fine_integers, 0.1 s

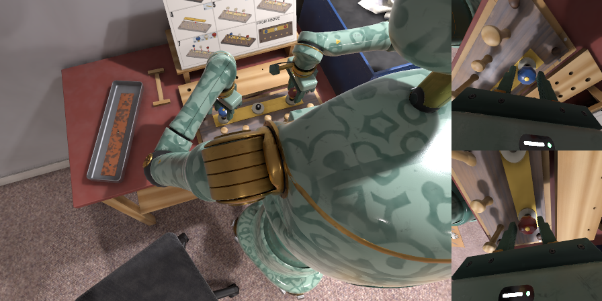R 392 -32 69, 0 0 -100, 99 10 0, 43. L 378 208 69, -1 0 -100, 82 57 -1, 44. Base. Camera -84 284 865, 38 -6 -92, -22 -98 -3
39170,-3250,6859,21052,23317,-3,4278,37770,20836,6898,-14525,-27749,46,4362,0,0,0

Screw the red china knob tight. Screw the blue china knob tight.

39208,-3244,6917,15028,27590,-6,4277,37723,20898,6855,-7650,-30392,-52,4362,-3,11,2
